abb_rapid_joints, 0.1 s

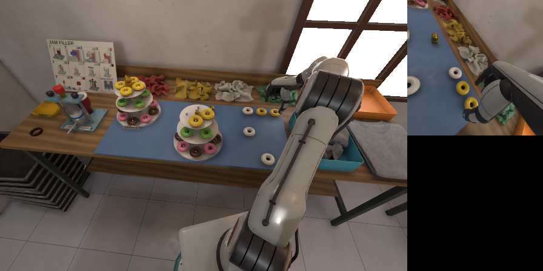R joints 44 43 71 23 62 -96, 659 -400 95, -1 1 -100, 97 25 -1, 56, tips 21 13 177, 21 120 178, 9 62 105, -14 57 94, -30 56 84. Torso joints 463. Base. Camera 17 136 726, 63 -15 -76, -23 -97 0
MoveAbsJ [43.7,42.5,71.3,23.3,62.0,-96.0], vmax, fine, tool0;
g_MoveTo 56.4;
Set_thumb [21.4,13.1,177.0];
Set_index [21.5,119.9,178.3];
Set_middle [8.9,61.8,105.0];
Set_ring [-13.7,57.3,93.7];
Set_little [-30.2,56.0,84.2];
Set_torso [463.0];
Set_base [0.0,0.0,0.0];

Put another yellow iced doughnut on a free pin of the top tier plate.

MoveAbsJ [44.9,47.1,66.0,23.2,62.8,-97.4], vmax, fine, tool0;
g_MoveTo 56.6;
Set_thumb [21.4,13.0,177.0];
Set_index [21.5,119.5,178.3];
Set_middle [8.9,61.8,104.6];
Set_ring [-13.7,57.3,93.9];
Set_little [-29.5,56.0,83.4];
Set_base [0.0,0.2,0.0];
